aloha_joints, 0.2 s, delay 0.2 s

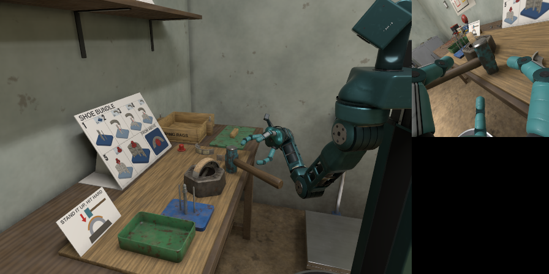R joints 79 28 97 140 -110 107, 329 -242 92, 79 59 -17, 23 -53 -81, 99, tips 0 -58 153, 50 29 152, -50 29 153. Torso joints 407. Base. Camera 483 731 501, 3 -94 -35, -100 -3 -2
[1.370, 0.481, 1.686, 2.439, -1.928, 1.872, 0.67, 0.000, -0.058, 0.153, 0.050, 0.029, 0.152, -0.050, 0.029, 0.153, 0.407, 0.000, 0.000, 0.000]

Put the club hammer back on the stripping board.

[1.334, 0.462, 1.708, 2.411, -1.907, 1.850, 0.57, 0.000, -0.049, 0.153, 0.042, 0.025, 0.152, -0.042, 0.024, 0.153, 0.407, 0.000, 0.000, 0.001]
